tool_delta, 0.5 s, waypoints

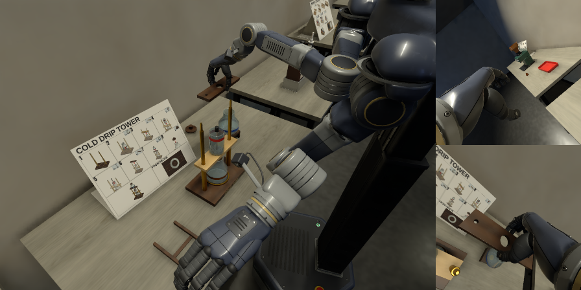R 5 455 868, -2 100 4, -83 -4 55, 51, tips 17 10 125, 21 76 126, 4 76 126, -13 92 121, -28 93 108. L -27 445 175, -39 88 -29, 68 48 55, 74, tips 15 -2 124, 21 -91 126, 4 -92 125, -12 -92 122, -28 -93 107. Base. Camera 794, 0 66 75, 100 0 0

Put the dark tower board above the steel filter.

R598447445501501501485t500513499i500491499m500494499r500500500l500501500 L500500500500500500499t500500500i500500500r500500500l500499500 B500500500
